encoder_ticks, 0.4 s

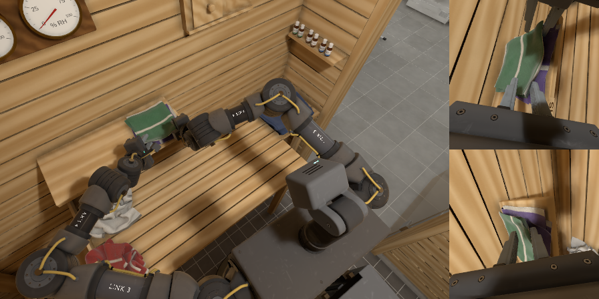R joints 114 -10 -104 83 -73 -30 89, 655 79 398, 82 7 -57, -57 -4 -82, 24. L joints 103 53 -97 114 -34 -19 -138, 646 202 401, 73 -49 -48, -57 -4 -82, 24. Torso joints 805. Base. Camera 52 262 1189, 44 -30 -85, -54 -84 2
3342,1936,860,2997,1217,1706,3062,24,3218,2653,940,3350,1664,1833,477,24,805,0,0,2048

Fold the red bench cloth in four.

3436,1919,815,3113,1209,1768,3207,24,3258,2680,947,3450,1612,1798,552,24,805,0,0,2048
